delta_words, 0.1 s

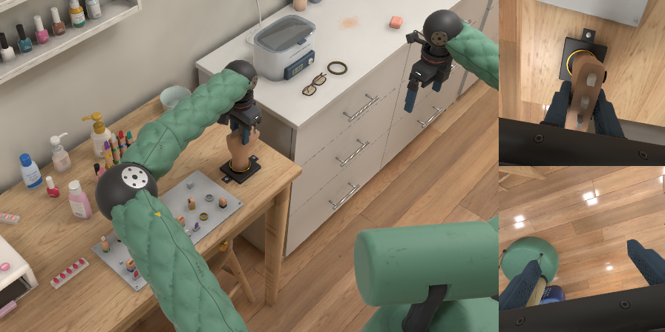R 457 1045 1207, 0 100 0, 73 0 68, 110. L -14 1187 1201, 0 100 1, -73 0 69, 28. Base. Camera 1313, 1 74 68, 100 -1 0

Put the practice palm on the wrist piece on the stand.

R right 0 tipaway 0 L near 1 tipaway 0 open 11 B500500500
